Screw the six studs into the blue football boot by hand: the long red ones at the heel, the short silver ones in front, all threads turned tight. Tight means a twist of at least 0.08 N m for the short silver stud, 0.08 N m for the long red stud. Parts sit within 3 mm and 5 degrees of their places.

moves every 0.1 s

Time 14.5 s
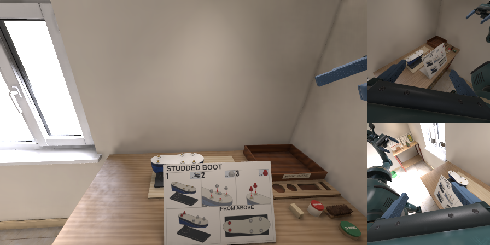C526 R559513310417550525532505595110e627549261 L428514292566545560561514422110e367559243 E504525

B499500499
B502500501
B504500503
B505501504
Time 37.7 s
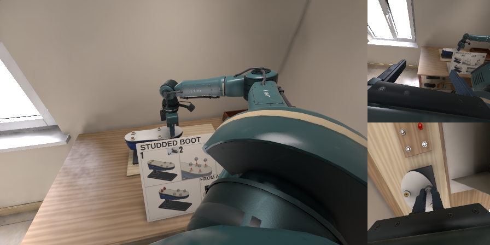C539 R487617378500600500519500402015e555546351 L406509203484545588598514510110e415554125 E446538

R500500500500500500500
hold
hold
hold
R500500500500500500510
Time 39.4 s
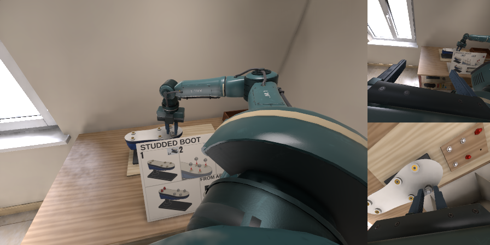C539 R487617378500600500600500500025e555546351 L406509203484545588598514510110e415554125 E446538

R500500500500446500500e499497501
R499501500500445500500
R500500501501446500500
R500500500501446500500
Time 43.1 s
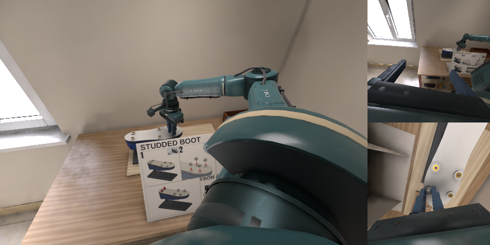C539 R486617378500600500441500581015e555545351 L406509203484545588598514510110e414554125 E446538

R500500500499556500500
R500500500500556500500
R500500500500557500500
R500500500499557500500
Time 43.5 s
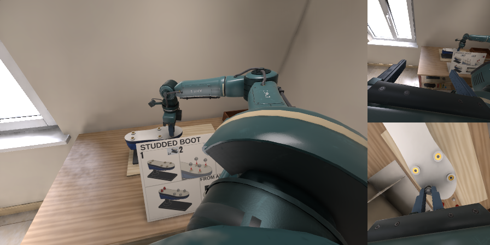C539 R486617378500600500520500598015e555546351 L406509203484545588598514510110e414554125 E446538

R500500500499557500500
R500500500499556500500
R500500500499556500500e499497501
R500500500500556500500
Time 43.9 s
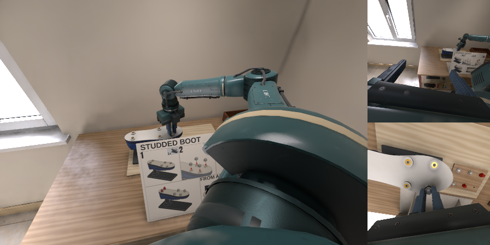C539 R486617378500600500581500559015e554546351 L406509203484545588598514510110e414554125 E446538

R500500500500556500500
R500500500499557500500
R500500500499557500500
R500500500500556500500
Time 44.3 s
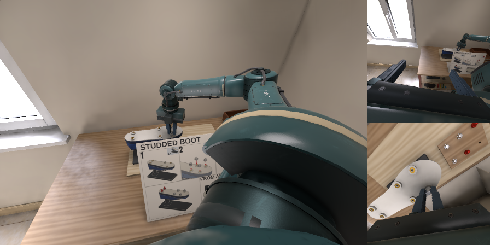C539 R486617378500600500595500469015e555546351 L406509203484545588598514510110e414554125 E446538

R500500500500555500500
R500500500499556500500
R500501500499555500500
R500500500499538500500e499496501
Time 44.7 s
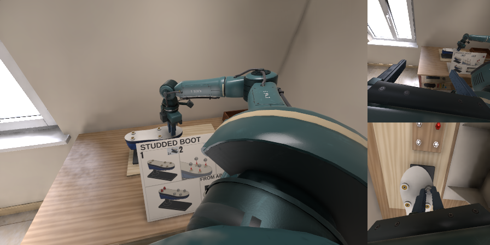C539 R486617378500600500544500410015e555546351 L406509203484545588598514510110e414554125 E446538

hold
R500500500500503500500
hold
hold
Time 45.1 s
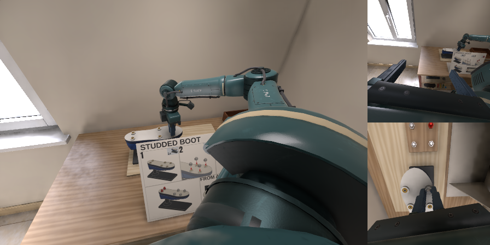C539 R486618378500600500539500408015e554545351 L406509203484545588598514510110e414554125 E446538

R500500500500500500510
R500500500500500500509
hold
hold
R500501500500498500500
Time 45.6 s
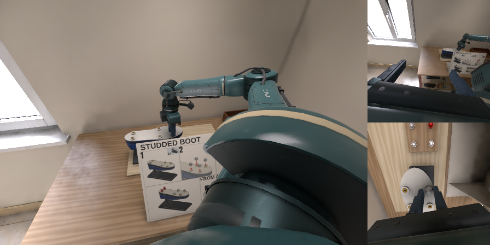C539 R486617378500600500538500408024e555545351 L406509203484545588598514510110e414554125 E446538

R500500500500481500500
R500500500500460500500
R500500500501449500500
R500500500501447500500
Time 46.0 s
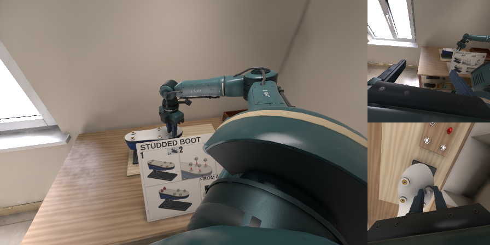C539 R486618378500600500577500436024e554546351 L406509203484545588598514510110e414554125 E446538

R500500500500446500500
R500500500500446500500
R500500500501445500500
R500500500501445500500
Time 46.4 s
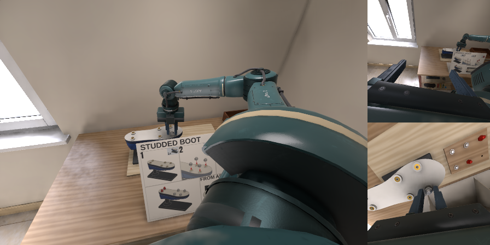C539 R487618378500600500599500511024e554546351 L406509203484545588598514510110e414554125 E446538

R500500500500446500500
R500500500500446500500
R500500500500445500500e501497500
R500500500500445500500
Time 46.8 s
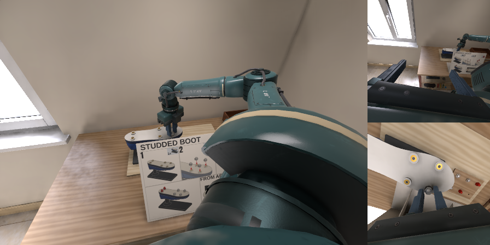C539 R487618378501600500560500580024e554546351 L406509203484545588598514510110e414554125 E446538

R500500500500447501500
R500500500501446500500
R500500500501446500500
R500500500500446500500
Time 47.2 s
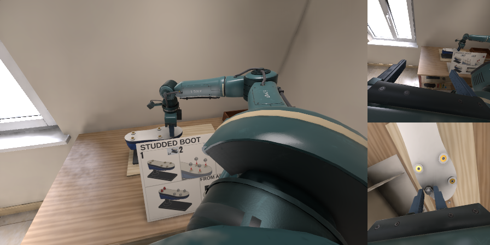C539 R486618378500600501484500599024e555546351 L406509203484545588598514510110e414554125 E446538

R500500500500446500500
R500500500500445500500e501497500
R500500500500446500500
R500499500500446500500
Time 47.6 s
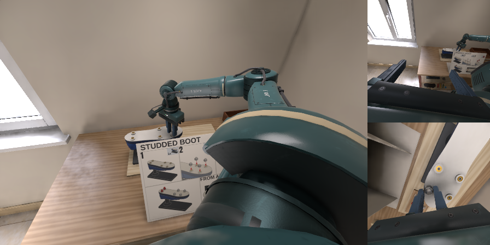C539 R486618378500600500418500557024e555545351 L406509203484545588598514510110e414554125 E446538

R500500500501446500500
R500500500501446500500
R500500500500446500500
R500500500500446500500
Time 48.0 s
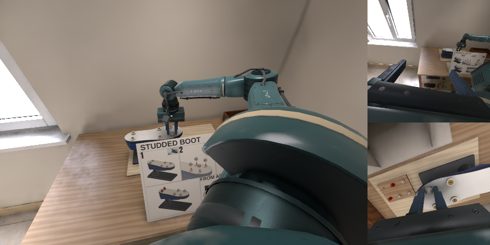C539 R487618378500600500402500480024e555546351 L406509203484545588598514510110e414554125 E446538

R500500500500446500500
R500500500500447500500e499497501
R500500500500464500500
R499500500501485500500
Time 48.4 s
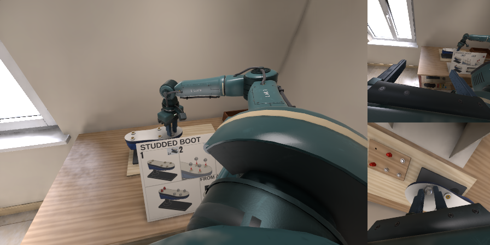C539 R486617378500600500438500422024e554545351 L406509203484545588598514510110e414554125 E446538

R500501500500497500500
hold
hold
R500500500500500500487
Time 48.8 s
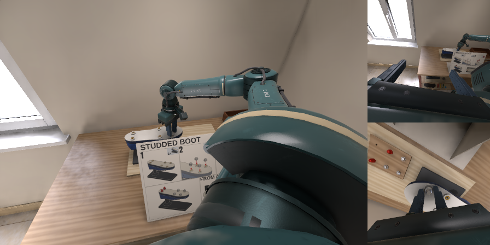C539 R486618378500600500440500420024e554545351 L406509203484545588598514510110e414554125 E446538

hold
hold
hold
R500500500500502500500
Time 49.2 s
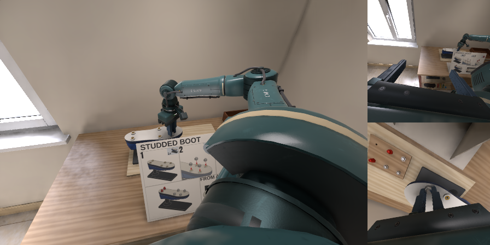C539 R486618378500600500440499420016e554545351 L406509203484545588598514510110e414554125 E446538

R500500500500519500494
R500500500500541500500
R500500500500553500500
R500500499499556500500
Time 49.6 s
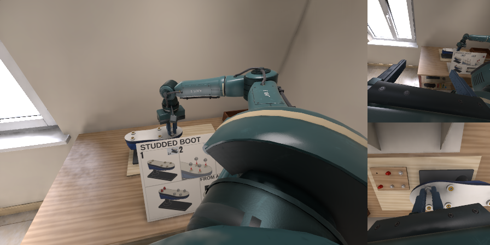C539 R486618378500600500405500469015e555545351 L406509203484545588598514510110e414554125 E446538

R500500499499556500500
R500500499499556500500
R500500499499556500500
R500500499499556500500e499497501
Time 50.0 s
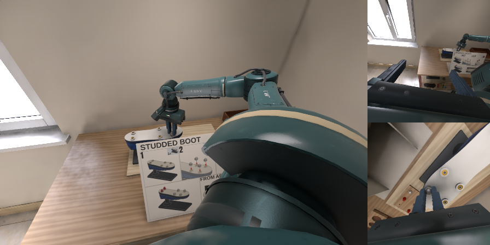C539 R486618378500600500413500549015e555546351 L406509203484545588598514510110e414554125 E446538

R500500500499556500500
R500500500499557500500
R500500500500556500500
R500500500500556500500
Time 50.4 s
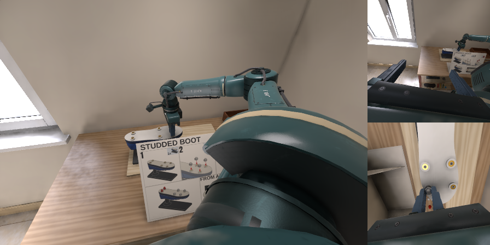C539 R487618378500600500478500598015e555545351 L406509203484545588598514510110e414554125 E446538

R500500500499556500500
R500500500499557500500
R500500500500556500500
R500500500500557500500
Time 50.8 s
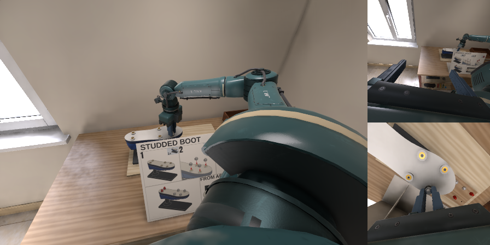C539 R487618378500600500558500581015e555546351 L406509203484545588598514510110e414554125 E446538

R500500500499557500500e499497501
R500500500499557500500
R500500500500556500500
R500500500500556500500
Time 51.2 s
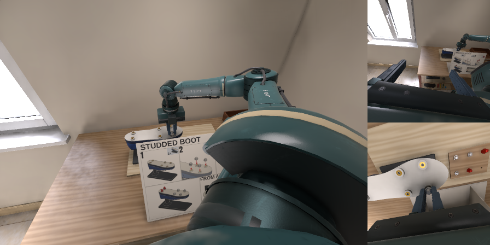C539 R486618378500600500599500511015e555545351 L406509203484545588598514510110e414553125 E446538

R500500500499557500500
R500500500499557500500
R500500500499556500500
R500500500499556500500
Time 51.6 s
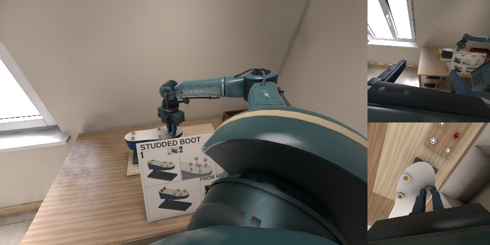C539 R486618378500600500575500433015e555546351 L406509203484545588598514510110e414553125 E446538

R500500500499556500500e499496501
R500500500500555500500
R501500500500538499500
R501500500499516500500
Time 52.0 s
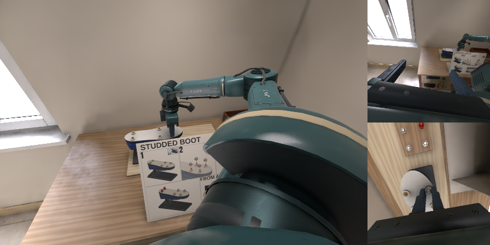C539 R486618378500600500519500402015e555545351 L406509203484545588598514510110e415554125 E446538

hold
hold
R501500500500500499510
R500500500500500499509
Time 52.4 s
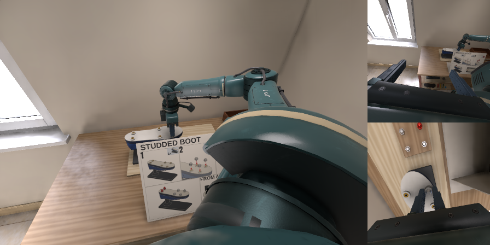C539 R487618378500600500518500402020e555545351 L406509203484545588598514510110e415554125 E446538

hold
hold
R500499500500491500500
R500500500500471500500
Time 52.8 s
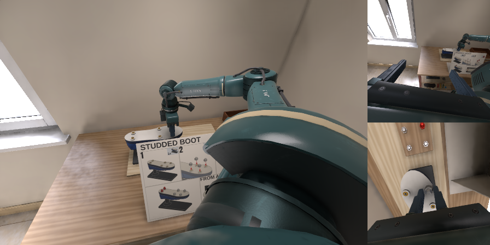C539 R486618378500600500523500403024e554545351 L406509203484545588598514510110e414554125 E446538

R500500500500454501500
R500500500501447501500
R501500500501445500500
R501500500501445500500
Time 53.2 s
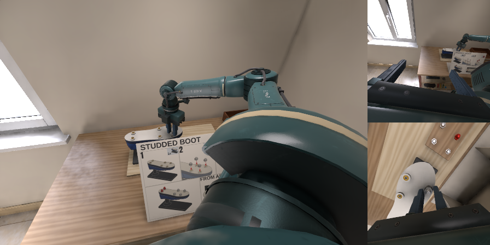C539 R487618378500600500588500453024e555546351 L406509203484545588598514510110e414554125 E446538

R500500500500446500500
R499500500500446500500
R499500500500446500500
R500500500501446500500
